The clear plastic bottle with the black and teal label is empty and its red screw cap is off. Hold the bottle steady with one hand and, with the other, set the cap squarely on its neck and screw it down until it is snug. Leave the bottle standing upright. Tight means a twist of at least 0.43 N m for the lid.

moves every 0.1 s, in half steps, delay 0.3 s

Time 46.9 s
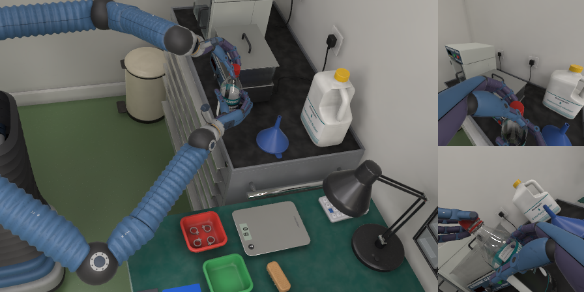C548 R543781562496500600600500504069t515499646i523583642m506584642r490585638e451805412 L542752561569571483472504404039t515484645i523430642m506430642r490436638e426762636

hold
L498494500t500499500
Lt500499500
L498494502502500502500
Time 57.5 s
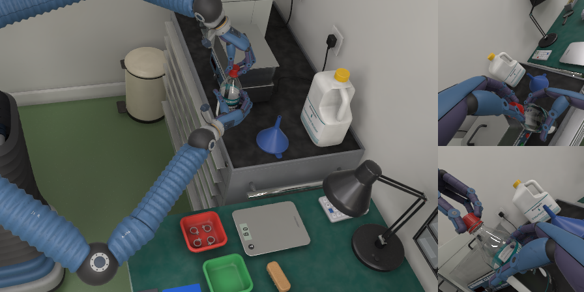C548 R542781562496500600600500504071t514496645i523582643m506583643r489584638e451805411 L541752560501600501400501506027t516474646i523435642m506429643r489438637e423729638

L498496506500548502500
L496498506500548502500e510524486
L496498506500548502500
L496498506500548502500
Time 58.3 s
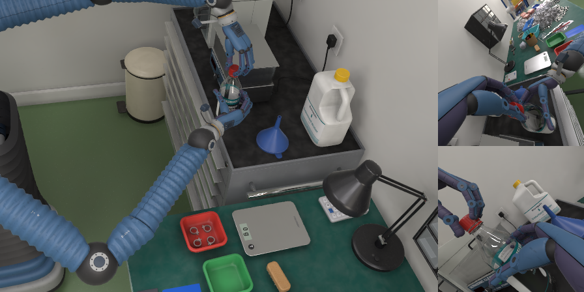C548 R543781562496500600600500504072t514495645i523582643m506583643r489584638e451805412 L540752562501600500429500570027t517474646i523436642m505430642r489440637e425738638

L496498504500536502500e514500460
L496498504502534502500t494471495i498521492
L496498504502534502500
L496498504502534502500t494473496i498515494m501516494r502505498
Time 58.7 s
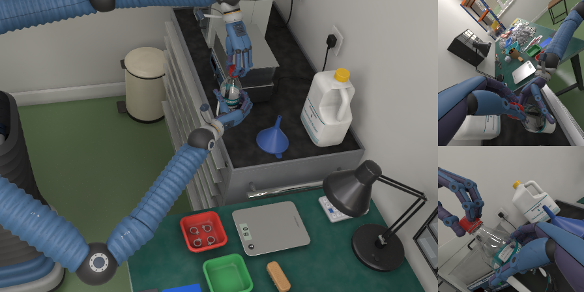C548 R543781562497500600600500503072t514495645i523582643m506583642r489584638e450806412 L541752563501600499454501589025t519473646i523435642m505430642r489440637e428741632

L498498506502534500500
L498498504502532500500
L496498504502522502500t491474495
hold
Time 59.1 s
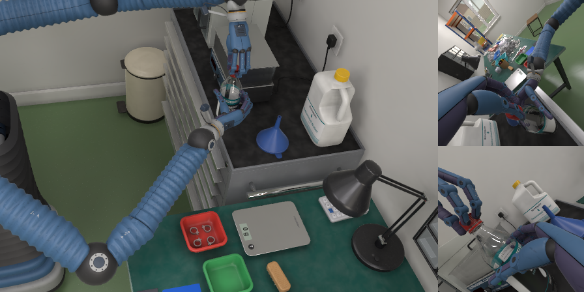C548 R543781562497500600600500503072t515495645i523582643m506583642r489584638e450806412 L541752563500600499476501597021t518470645i523440641m505429643r488437638e430740626

Lt489475495r502503499
hold
L496498504502504502500t488475495i497514495m500517494
L496498504502512502500
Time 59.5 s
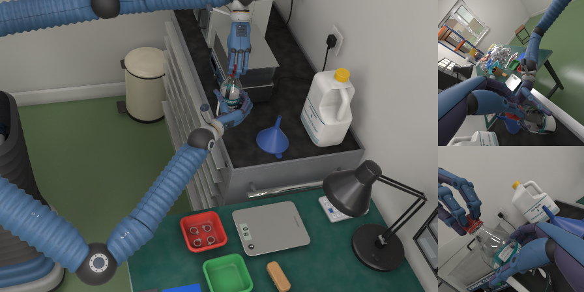C548 R543781562497500600600500503072t514496645i523582643m506583642r489584638e450807412 L541753563501600499491501600020t520469645i523440641m506429642r488438638e431740621

L498498502502522502500t487475496
L498498502502526502500
L496498502502526502500
R494496504 Lt486476495r504501499
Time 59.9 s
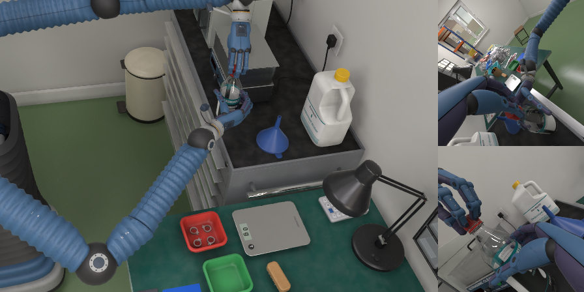C548 R543781562497500600600500503071t514496645i523582643m505583642r489584638e450807412 L541753564501600500492500600020t519469645i523440641m506429643r487438638e432739620

L496498504502508502500
Lt485476494
L494498502i498514495r504503499
Lt490482496i499511496m501514495r502503499
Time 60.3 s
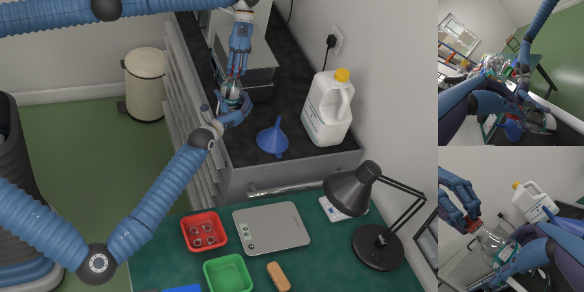C548 R543781562498500600600500502072t514496645i523582643m505583642r489584638e450807412 L541752563500600499507501600018t519467646i523439641m505429643r486438638e433737614

Lt497493500i500504499m500505499r501501500
Lt501500500i500499500m500501500r501500500
Lm499500500r501499500
Lt499501500i499499500m500499500
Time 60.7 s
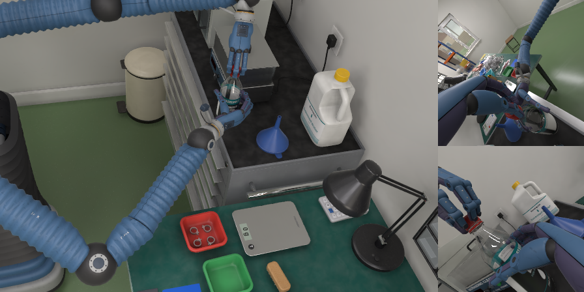C548 R543781562498500600600500502072t514496645i523582643m505583642r489584638e450807413 L541752564500600499507501600019t517468645i523439641m505428643r486437638e433737613

Lt498501501i499499500r500497500
Lt497504501i499497500m500498500r500495500
Lt496513500i499493500m500494499r500489500
Lt495524498i500487500m500491499r502488499
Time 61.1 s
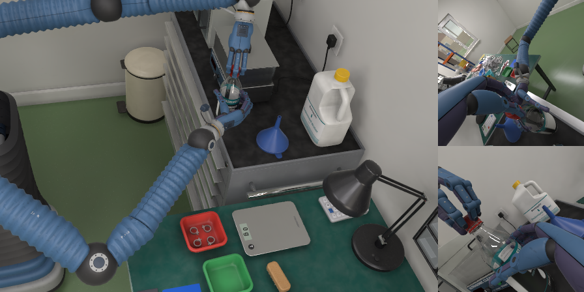C548 R543781562497500600600500503071t514496645i523582643m506583642r489584638e450806412 L541752564500600500509500600022t521468646i523437642m505426643r486438638e434737613

Lt495527496i500488500m501493499r503490499
Lt498514498i501495501m501497500r503496500
Lt500502499m500501500
Lm500502500
